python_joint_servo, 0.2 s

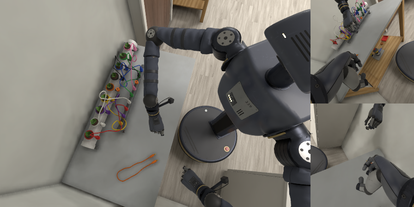R joints 68 48 -101 108 84 -35 -27, 424 -96 120, -1 0 -100, 15 99 0, 13, tips 17 27 106, 17 66 108, 6 43 74, -10 40 66, -21 39 60. L joints 84 68 -122 121 81 -24 -21, 378 200 138, 0 0 -100, -34 94 0, 11, tips 17 -28 107, 18 -65 108, 6 -43 74, -10 -40 66, -21 -39 60. Torso joints 781. Base. Camera 474 94 1106, -8 -32 -94, -92 38 -5
right.servo_j([1.189, 0.834, -1.756, 1.878, 1.462, -0.615, -0.464])
right.gripper.move(0.013)
right.move_thumb(0.017, 0.027, 0.106)
right.move_index(0.017, 0.066, 0.108)
right.move_middle(0.006, 0.043, 0.074)
right.move_ring(-0.010, 0.040, 0.066)
right.move_little(-0.021, 0.039, 0.060)
left.servo_j([1.465, 1.180, -2.130, 2.108, 1.406, -0.411, -0.363])
left.gripper.move(0.011)
left.move_thumb(0.017, -0.028, 0.107)
left.move_index(0.018, -0.065, 0.108)
left.move_middle(0.006, -0.043, 0.074)
left.move_ring(-0.010, -0.040, 0.066)
left.move_little(-0.021, -0.039, 0.060)
torso.move(0.781)
base.move(0.000, 0.000, 0.000)

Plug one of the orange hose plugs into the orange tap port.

right.servo_j([1.197, 0.668, -1.729, 1.682, 1.597, -0.659, -0.622])
right.gripper.move(0.023)
right.move_thumb(0.016, 0.020, 0.106)
right.move_index(0.017, 0.074, 0.108)
right.move_little(-0.021, 0.039, 0.059)
left.servo_j([1.465, 1.181, -2.130, 2.109, 1.407, -0.411, -0.364])
left.move_middle(0.006, -0.044, 0.073)
left.move_little(-0.021, -0.039, 0.059)
